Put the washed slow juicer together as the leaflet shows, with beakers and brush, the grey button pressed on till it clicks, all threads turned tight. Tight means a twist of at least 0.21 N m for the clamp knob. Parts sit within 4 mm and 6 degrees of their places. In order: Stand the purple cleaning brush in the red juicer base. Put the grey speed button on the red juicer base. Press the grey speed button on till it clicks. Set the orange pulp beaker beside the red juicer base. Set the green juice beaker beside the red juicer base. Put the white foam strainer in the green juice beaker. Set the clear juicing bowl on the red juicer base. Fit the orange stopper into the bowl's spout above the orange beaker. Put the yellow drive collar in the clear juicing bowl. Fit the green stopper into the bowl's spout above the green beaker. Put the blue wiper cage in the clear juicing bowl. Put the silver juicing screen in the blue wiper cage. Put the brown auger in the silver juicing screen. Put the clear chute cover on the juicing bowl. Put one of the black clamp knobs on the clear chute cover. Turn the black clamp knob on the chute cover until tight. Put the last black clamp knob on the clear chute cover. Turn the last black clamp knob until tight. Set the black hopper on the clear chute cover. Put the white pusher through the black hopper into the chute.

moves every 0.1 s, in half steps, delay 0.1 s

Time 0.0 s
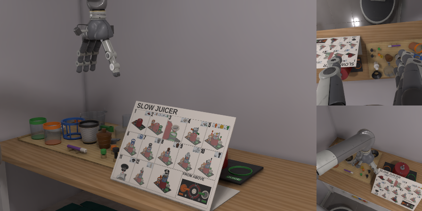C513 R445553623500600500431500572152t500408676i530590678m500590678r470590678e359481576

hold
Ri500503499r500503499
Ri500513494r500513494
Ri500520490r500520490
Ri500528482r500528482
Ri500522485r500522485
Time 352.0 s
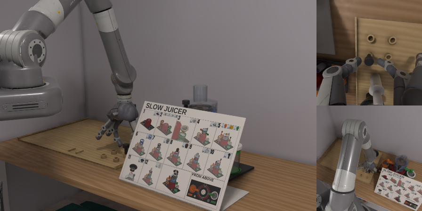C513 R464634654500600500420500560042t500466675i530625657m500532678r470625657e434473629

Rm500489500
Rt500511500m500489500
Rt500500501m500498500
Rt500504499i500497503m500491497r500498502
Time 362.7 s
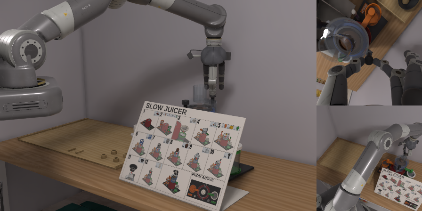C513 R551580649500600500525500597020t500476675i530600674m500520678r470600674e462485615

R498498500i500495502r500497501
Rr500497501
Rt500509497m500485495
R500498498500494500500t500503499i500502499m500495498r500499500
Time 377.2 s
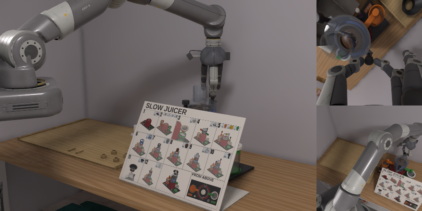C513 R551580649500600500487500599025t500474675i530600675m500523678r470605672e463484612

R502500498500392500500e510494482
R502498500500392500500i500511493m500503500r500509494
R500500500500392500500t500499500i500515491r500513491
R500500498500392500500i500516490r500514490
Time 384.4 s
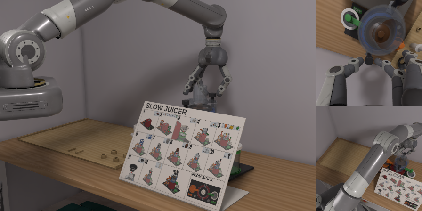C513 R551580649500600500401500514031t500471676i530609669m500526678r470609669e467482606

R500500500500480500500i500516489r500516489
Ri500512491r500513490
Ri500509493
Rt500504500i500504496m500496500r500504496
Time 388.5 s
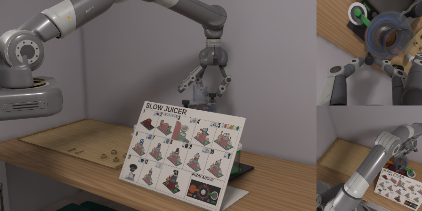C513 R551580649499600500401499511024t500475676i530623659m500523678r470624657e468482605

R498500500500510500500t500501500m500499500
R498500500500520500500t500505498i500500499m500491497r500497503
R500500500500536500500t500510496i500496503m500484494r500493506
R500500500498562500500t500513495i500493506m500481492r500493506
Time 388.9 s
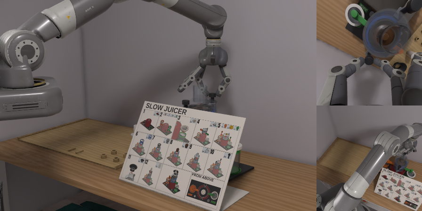C513 R551580649500600500404499527021t500476675i530619662m500521678r470622659e467482606

R500498500498584500500i500493505r500492506e487506524
R500498500500596500500t500513496i500495504m500481493r500492506
R498498500500598500500i500495503r500492506
R498498500500598500500i500494504r500492505
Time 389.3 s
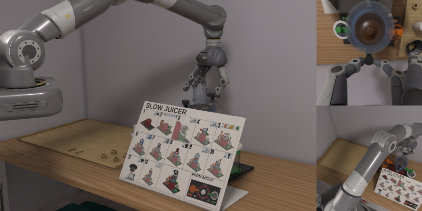C513 R551580649500600500444500583020t500477675i530611668m500520677r470612667e465484610

R500498500500600500500r500492505
R498498500500600500500i500494503r500493504e486508526
R498498500500596500500r500493504
R498498500500564500500i500496502r500494503
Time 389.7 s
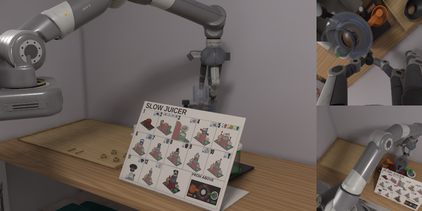C513 R551580649500600500516500599020t500477675i530604672m500521678r470604672e462485615

R498498500500524500500i500494503r500495503
Ri500494503r500496502
hold
Rt500511496i500497501m500484494
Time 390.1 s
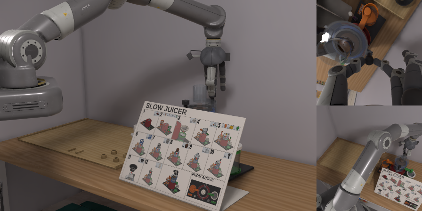C513 R551580649500600500526500596020t500477675i530598675m500521678r470598675e462485616

R500498500500494500500t500504499i500501500m500493498r500501500
R500498500500486500500t500499500i500503499m500501500r500502499
R498498500500454500500t500498500m500502500
R498500500500416500500t500497500m500503500
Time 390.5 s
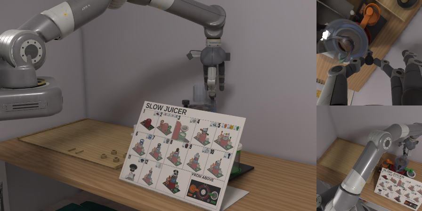C513 R551580649500600500509500600024t500475676i530600674m500522678r470599675e462485615

R500500498500396500500t500497500m500503500
R502500498500390500500
R502500500500392500500i500504497m500502500r500505498e510496482
R500500500500396500500i500513492r500514491
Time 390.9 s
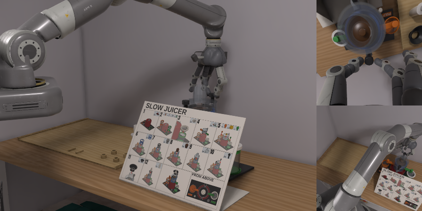C513 R551580649500600500427500568030t500472676i530602673m500525678r470603673e465483610

R498500500500396500500t500499500i500519488m500501500r500515490
R500498498500396500500i500516489m500501500r500512491
R500498498500424500500i500512491r500513490
R500500500502468500500i500507494r500510492
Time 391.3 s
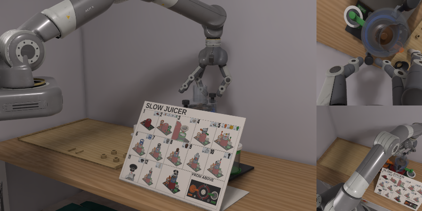C513 R551580649500600500401500513031t500471676i530619662m500526678r470617663e467482605

Ri500505496
R500500502500500500500
hold
Rt500501500i500501499m500499500r500501499
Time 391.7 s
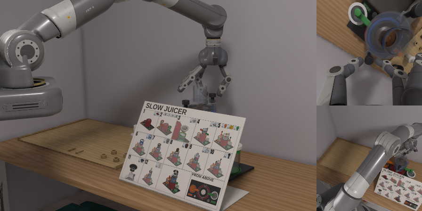C513 R551580649500600500400500510031t500471676i530624657m500526678r470624658e468482605

R500500500500502500500t500505500m500495500r500501499
hold
R500500498500504500500t500505500m500495500
R500500500500508500500t500501500m500499500
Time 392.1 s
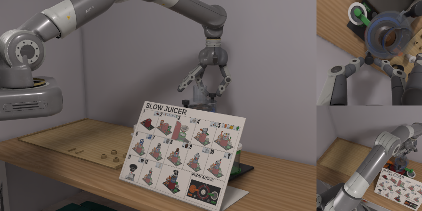C513 R551580649500600500401500512024t500475676i530625657m500522678r470624657e468482605

R498500500500518500500t500505498i500497503m500492497r500497503
R498500500500532500500t500510496i500493506m500484494r500493506
R500500498500556500500t500513495i500493506m500481492r500493506e490504516
R500500498500582500500i500492506m500482493r500492506
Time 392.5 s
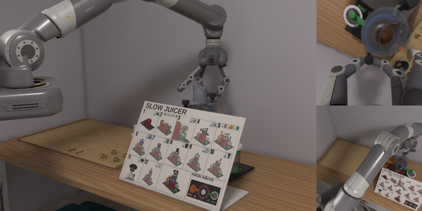C513 R551580649500600500411500545020t500476675i530619662m500520677r470618662e466483607

R498498500500594500500t500513495i500492506m500481493r500492506
R498498500500598500500i500492506r500492506
R498500500500600500500i500492505r500492505
R498500500500598500500i500492505r500492505
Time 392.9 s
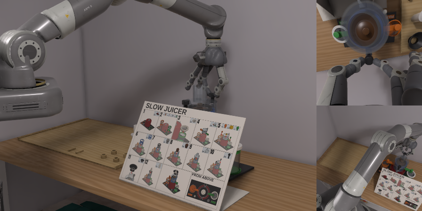C513 R551580649500600500457500590020t500476675i530611668m500520677r470610668e464483611

R498498500500598500500i500492505r500492505e488508526
R498498500500598502500i500492505r500492505
R498500500500572500500t500513496i500493504r500492504
R498498500498532500500
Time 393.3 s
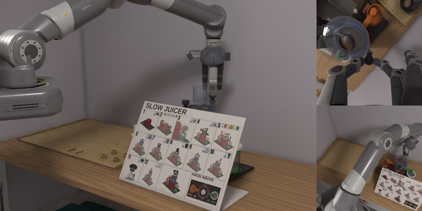C513 R551580649500600500523500597020t500477675i530601674m500520677r470601674e462485615

R498498500
Ri500498501r500496502
Rt500512496m500482494r500497501
R498500500500496500500t500506498i500499500m500491497r500499500
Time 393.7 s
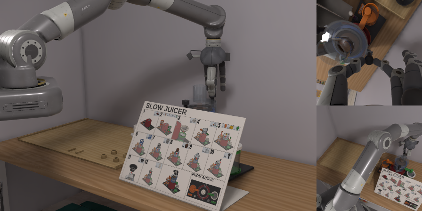C513 R551580649500600500526500597020t500477676i530598675m500520677r470596676e462486616

R498500500500490500500t500499500i500501500m500499500r500502499
R498500500500462500500t500498500m500501500
R498500500500422500500t500497500m500503500
R500498498500398500500t500497500m500503500
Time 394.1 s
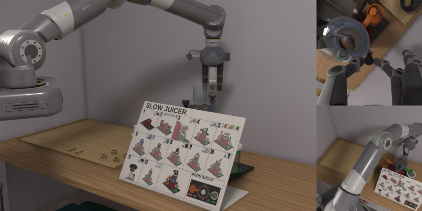C513 R551580649500600500495500600025t500474676i530600675m500522678r470597675e463484614

R502498498500390500500e512494480
R500500500500392500500i500503498m500502500r500503498
R500500500500394500500t500499500i500511493m500502500r500514492
R500498500500396500500t500499500i500512492r500517490
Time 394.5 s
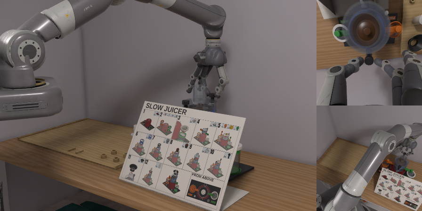C513 R551580649500600500423500564029t500472676i530603673m500525678r470601673e465483609

R500498498500396500500i500514491r500516490
R500500500500418500500i500514490m500501500r500513490
R500502500502458500500i500512490r500511492e503500497
R500500500r500508494
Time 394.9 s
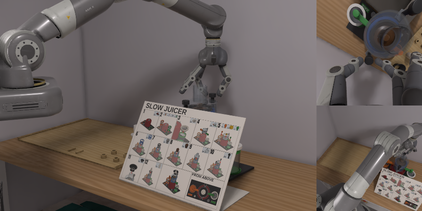C513 R551580649500600500400500510031t500471676i530620661m500526678r470622659e467482605

Ri500505496
Ri500503497r500501499
Rt500505500i500505495m500495500
R500500500500502500500
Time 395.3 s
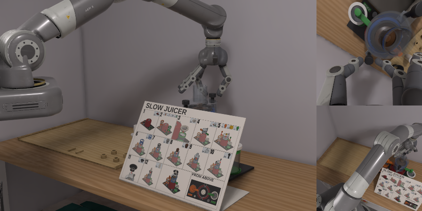C513 R551580649500600501401500510030t500472676i530619662m500526678r470623659e467482606

R500500500500504500500t500505500
R500500500500508500500t500501500m500496500
R500500500500516500500t500504498i500505496m500494498r500502498
R500500500500528500500t500509497i500501499m500486495r500498501
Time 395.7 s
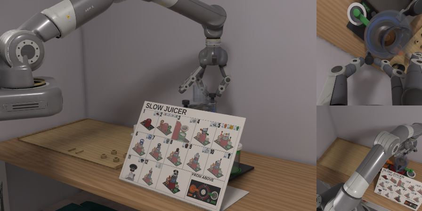C513 R551580649500600501402500520022t500475676i530620661m500521678r470621660e467482606

R500500498500550502500t500513495i500497503m500481492r500494504
R500500498498576502500i500493506r500493506
R500500500498592500500t500514496i500493506m500481493r500495504
R498498500500598500500t500513496i500493505r500497502
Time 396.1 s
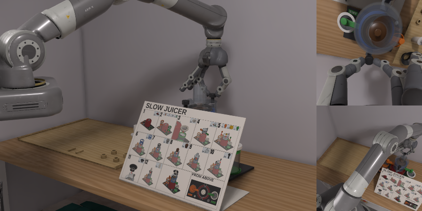C513 R551580649500600500430500572020t500477675i530612667m500520677r470612668e466483609

R498498500500600500500i500495504r500497502
R498500500500600500500i500495503r500497502e484506525
R498500500500598500500i500497502r500497502
R498500500498598500500
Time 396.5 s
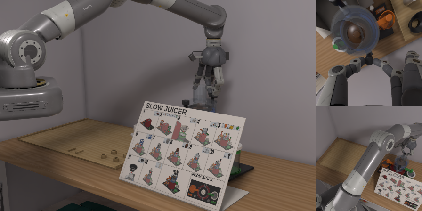C513 R551580649500600500489500599020t500477675i530604673m500521677r470609670e463484613

R500500500498580500500
R498498500500540500500
hold
hold
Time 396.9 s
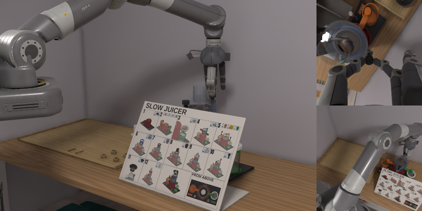C513 R551580649500600500527500596020t500477675i530604673m500521678r470607671e462485616

R500500500500492500500t500510496m500484494
R500500500500482500500t500504499i500501499m500494498
R498498500500446500500t500499500i500501500m500501500
R498500500500410500500t500498500i500501500m500502500
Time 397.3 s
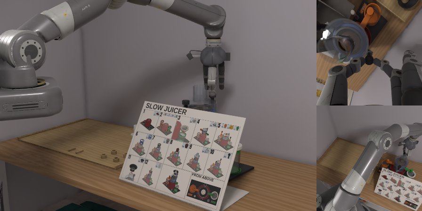C513 R551580649500600500497500600023t500476676i530603673m500522678r470607671e463485614

R498500500500396500500t500497500m500503500e510492482
R500500498500394500500t500497500m500503500
R502500500500394500500i500501499r500501499
R502500500500396500500i500502499
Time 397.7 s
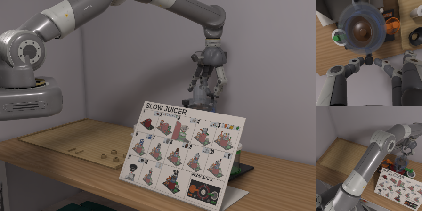C513 R551580649500600500432500574028t500473676i530604673m500525678r470607671e465483609

R500498500500398500500t500499500i500508495m500501500r500509494
R500498500502398500500t500499500i500514490m500501500r500512491e508496483
R500500498500428500500t500499500i500511492m500501500r500512491
R500502500500472500500i500514489r500510492
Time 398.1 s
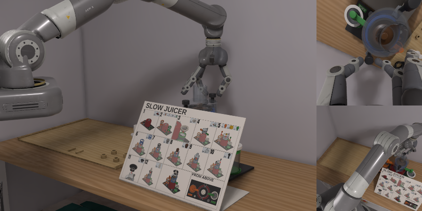C513 R551580649500600500401500513031t500472676i530611669m500526678r470617663e467482606

R500500500i500513490r500507494
R500500500500500500500
Ri500508493
Rt500502500m500499500r500502498
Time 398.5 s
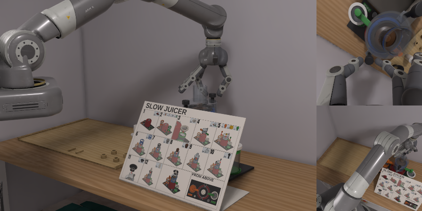C513 R551580649500600500401500510031t500472676i530623658m500526678r470622659e467482606

Rt500505500m500495500
R498500498500502500500
R498500498500506500500t500505500m500495500
R500500500500508500500t500501500m500499500
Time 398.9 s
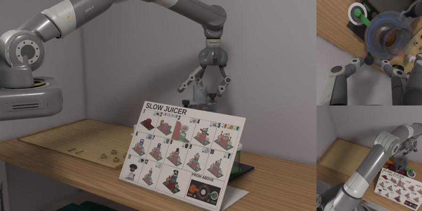C513 R551580649500600500401500512024t500475676i530624657m500522678r470622659e467482606

R500500500500518500500t500506498i500497502m500492497r500501499
R500500500500534500500t500511496i500493506m500484494r500497503
R500500500500558500500t500513495i500493506m500480492r500493506
R498500500500582500500i500492506r500491507
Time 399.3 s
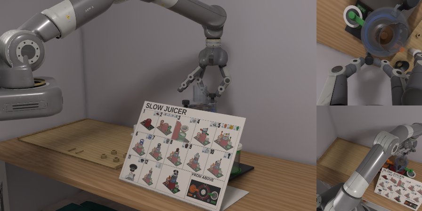C513 R551580649500600500408500538021t500477676i530619662m500521677r470619662e466483607

R498498500500596500500t500513495i500492506r500491507
R500498500500598500500i500492506m500481493r500493505
R500498500500598500500i500492505r500495503
R498498500500598500500i500492505e486508526
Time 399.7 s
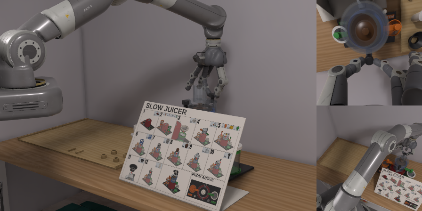C513 R551580649500600500458500591020t500477675i530610669m500521677r470609669e464484611

R498498500500598500500i500492505r500497502
R498498500500596500500i500492505r500494503
R500498498500566500500
R500498500500528500500
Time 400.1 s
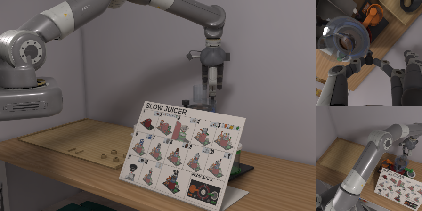C513 R551580649500600500522500598020t500477675i530601674m500521677r470603673e462485615

Ri500499500r500495502
R498498500r500494503
Rt500512496m500482493
R498498500500494500500t500505498m500492497r500501500
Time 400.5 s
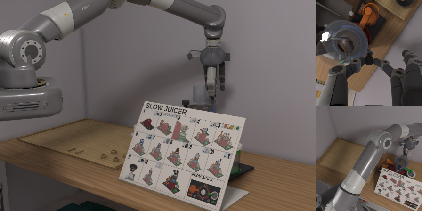C513 R551580649500600501525499597020t500477675i530599674m500521677r470597675e462485615

R498498500500488500500t500499500m500501500r500504498
R500498500500464500500t500498500i500500501m500502500
R500498500500432500500t500497500m500503500
R500500498498412500500t500497500m500503500
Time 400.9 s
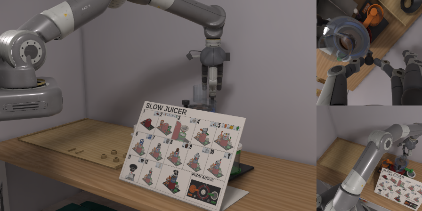C513 R551580649500600500487500599026t500474676i530600675m500524678r470601673e463484613

R500500498500408500500e509496488
R500500500500408500500i500506496r500507496
R500500500500408500500t500499500i500514491m500501500r500515491
R500500498500408500500t500499500m500501500r500516489
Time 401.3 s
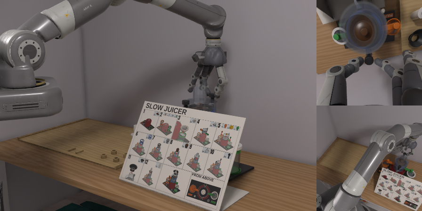C513 R551580649500600500431500573030t500472676i530605672m500525678r470608670e465483610

R500500500500410500500i500512491r500514490
R500500500500436500500t500499500i500510492m500501500r500510492
R500500500500474500500i500510492r500507494
Ri500509493
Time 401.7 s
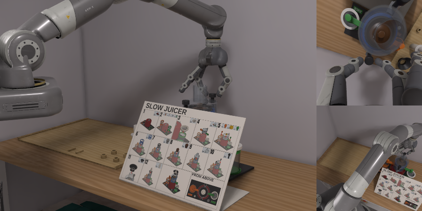C513 R551580649500600500406500534032t500471676i530621660m500526678r470622659e467482607

Rr500502498
Rt500502500i500502498m500499500
Rt500505500m500496500
R500500500500502500500
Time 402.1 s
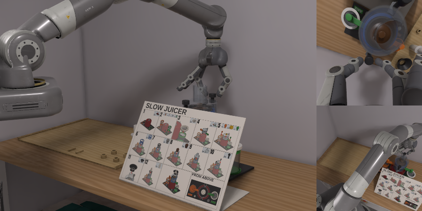C513 R551580649500600500406500534029t500473676i530623659m500526678r470622660e467482607

R500500500500504500500t500505500m500496500
R500500500500508500500t500504500m500496500
R498500500500520500500t500503499m500496499r500502498
R498500500500534500500t500507497i500499500m500488496r500499501
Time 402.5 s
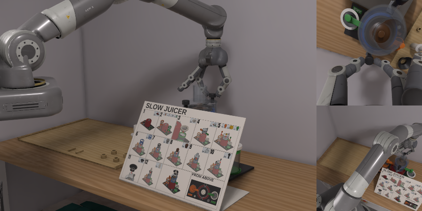C513 R551580649500600500411500545023t500476676i530622660m500522678r470622660e466482607

R500500500500554500500t500512495i500495504m500482492r500495504
R500498500500572500500t500513495i500493506m500482493r500492506
R500498500500580500500t500514495i500494505m500481493r500491507e487504522
R498498500500582500500i500495503r500492506
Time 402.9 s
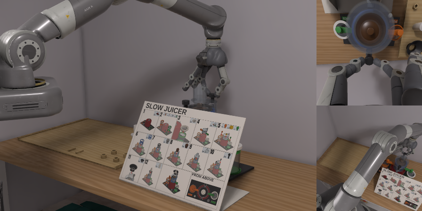C513 R551581649500600500440500580020t500477675i530614666m500521677r470615665e465483610

R498498500500584500500i500495503r500492505
R498498500500584500500
R500498500500584500500r500495503
R500498500500582500500i500504497r500493504
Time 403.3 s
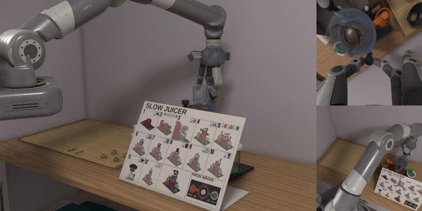C513 R551580649499600500500500600020t500477675i530603673m500521677r470606671e463484614

R500498500500558500500
R500498500500524500500
Rr500497501
hold
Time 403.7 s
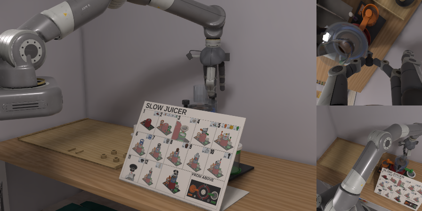C513 R551580649499600500526500597019t500478675i530602674m500520677r470600674e462485615

Rt500511496i500506497m500483494r500498501
R502498498500496498500t500505499i500503499m500492498r500501500
R502498498500490498500t500499500i500499500m500501500
R502498498500464500500t500498500i500497502m500502500e500502498
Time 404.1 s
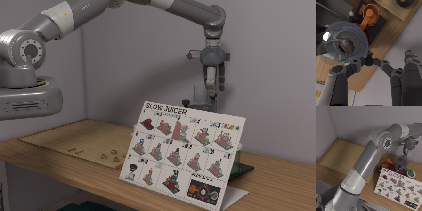C513 R551580649500600500522500598021t500477676i530605672m500521678r470600674e462485615

R502500498500430500500t500497500m500503500
R502500498500412500500t500497500m500503500
R500500500500408500500t500497500i500506496r500504497
R498500500500406500500i500505497
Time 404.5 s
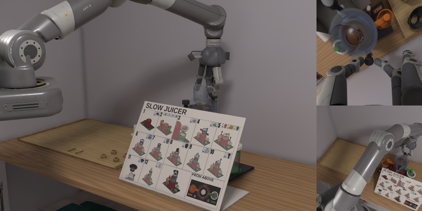C513 R551580649500600500462500592028t500473676i530602674m500525678r470600674e464484611

R498500502500406500500i500509494m500501500r500512492
R500500500500408500500t500499500i500514490m500501500r500515490
R500500498500410500500t500499500i500511492m500501500r500515490
R500500500500436500500e504498493
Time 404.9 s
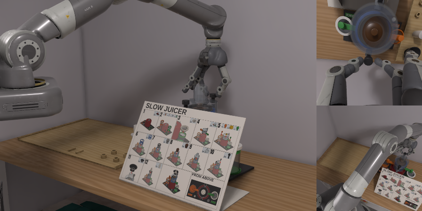C513 R551580649500600500411500545030t500472676i530610669m500526678r470615664e467482607

R500500500500474500500r500505496
Ri500505496r500504497
Ri500512490r500504497
Rt500502500i500513489m500498500r500504496
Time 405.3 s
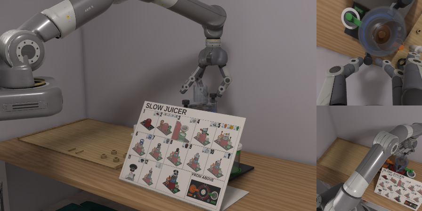C513 R551580649500600500406500534031t500471676i530614666m500526678r470623659e466483607

R500502500t500510500i500512490m500495500
R502506502t500505500m500495500
R502506502500504500500t500499500m500495500
R500504500500506500500t500502499m500497499
